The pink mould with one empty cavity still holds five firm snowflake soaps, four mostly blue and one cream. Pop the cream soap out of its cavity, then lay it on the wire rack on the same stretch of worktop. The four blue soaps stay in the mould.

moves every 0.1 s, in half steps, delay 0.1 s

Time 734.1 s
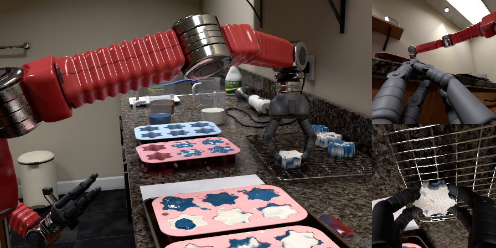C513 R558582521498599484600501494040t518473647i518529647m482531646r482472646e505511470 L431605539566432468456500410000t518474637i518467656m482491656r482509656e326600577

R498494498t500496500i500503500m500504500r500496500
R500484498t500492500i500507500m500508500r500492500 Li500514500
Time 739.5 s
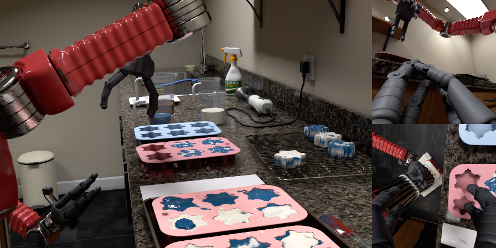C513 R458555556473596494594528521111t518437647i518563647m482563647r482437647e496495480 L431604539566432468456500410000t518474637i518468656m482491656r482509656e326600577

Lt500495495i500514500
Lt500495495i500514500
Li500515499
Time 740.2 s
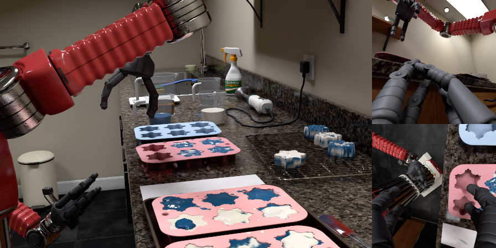C513 R458555556473596494594528521111t518437647i518563647m482563647r482437647e496495481 L431604539566432468456500410000t518475637i518468657m482491656r482509656e326600577

Lt500492494i500517498
Lt500495495i500514499
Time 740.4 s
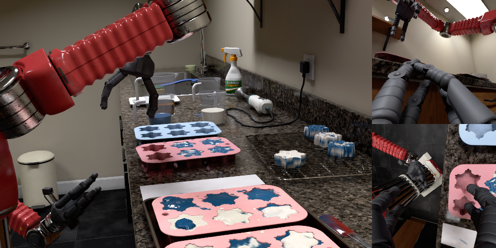C513 R458555556473596494594528521111t518437647i518563647m482563647r482437647e496495481 L431604539566432468456500410000t518474637i518467656m482491656r482509656e326600577

Lt500494494
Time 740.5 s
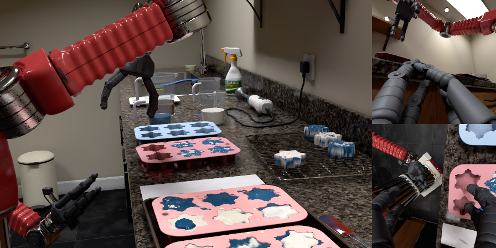C513 R458555556473596494594528521111t518437647i518563647m482563647r482437647e496495481 L431604539566432468456500410000t518474637i518467656m482491656r482509656e326600577

Lt500495494
Li500514500
hold
Li500514499
Lt500491493
Lt500491493i500514498
Li500515498
Lt500493495i500514498
Lt500493494
Lt500492493
Lt500493493i500514499
Lt500491491
Lt500494494
Lt500494495i500519498
hold
Lt500493494
Lt500495495i500513499
Lt500494494
Lt500493494
Lt500493494
hold
Lt500493494i500514499
hold
Lt500494495
Li500515498
Lt500493495i500514498
Lt500494495i500514499
hold
Lt500495495
hold
Li500514500
Lt500495494
Li500517498
Lt500494494i500516498
Lt500493495i500513499
Lt500491493i500512499
Li500516498
Li500513499
Lt500490491i500514499
Lt500494495i500517498
Lt500494495i500514498
Lt500493494
hold
Lt500494495i500514499
Lt500494495
Lt500494494i500514500
hold
Li500518498
Li500517498
Lt500493494i500514499
Lt500492494i500514499
Li500513499
Lt500494495i500514498
Lt500494495i500517497
Lt500493494i500514498
Lt500491492i500514499
Lt500494494
Li500514500
hold
Li500518498
Li500515499
Lt500493495
Lt500492494i500514498
Lt500493494i500517497
Lt500494495i500514498
Lt500494494i500514499
hold
Li500514500
Lt500494494
Li500518498
Li500515499
Lt500493494i500517498
Lt500494495i500514499
Li500514498
Lt500493494i500517497
Lt500492494i500513499
Lt500494495i500513499
hold
Li500514500
Lt500495495
Li500515499
Li500515499
Li500516498
Li500514498
Lt500494495i500516498
Li500516498
Lt500494495i500513499
Lt500492493
Li500513500
Lt500493493
Li500517499
Lt500493494i500516498
Lt500493494
Li500513499
Li500513499
Lt500492494i500514498
Lt500494495i500516497
Lt500494495i500514498
Lt500493494
Li500513499
Lt500491492i500513500
Lt500494494i500514500
hold
Li500518498
Lt500493494i500517498
Lt500492494i500514498
Lt500490492i500514498
Lt500493494i500514499
Lt500493494i500514499
Lt500496496
Lt500495495i500515499
Lt500494495
hold
Li500515498
Li500515499
Li500514499
Lt500494494
Li500515499
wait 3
Li500514499
Li500518498
Li500515499
hold
Lt500493495i500514498
hold
Lt500494495i500514499
hold
Lt500496495
hold
Li500518498
Lt500494495
Li500513500
Lt500492493
hold
Lt500494494
Lt500492493i500515499
Li500515498
Lt500494495i500515498
done
